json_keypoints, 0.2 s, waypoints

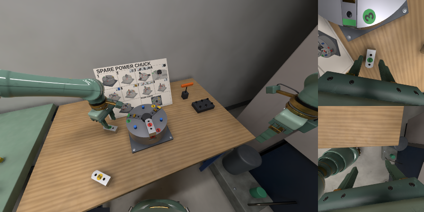R 350 -384 197, 0 0 -100, 52 -86 0, 80. L 467 256 86, -1 0 -100, -96 29 1, 46. Base. Camera 153 1 537, 69 1 -72, 1 -100 0
{"right": {"points": [349.8, -384.6, 316.7, 323.9, -341.5, 196.9, 375.4, -426.9, 196.6]}, "left": {"points": [468.4, 256.2, 205.8, 435.7, 265.3, 86.1, 498.5, 246.4, 85.5]}, "base": [0.0, 0.0, 0.000]}

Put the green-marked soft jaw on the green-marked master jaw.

{"right": {"points": [348.4, -383.7, 317.4, 323.6, -340.9, 197.2, 374.3, -426.9, 197.6]}, "left": {"points": [470.5, 274.3, 178.3, 438.1, 280.8, 58.4, 502.2, 266.9, 58.3]}, "base": [0.1, 0.2, -0.001]}
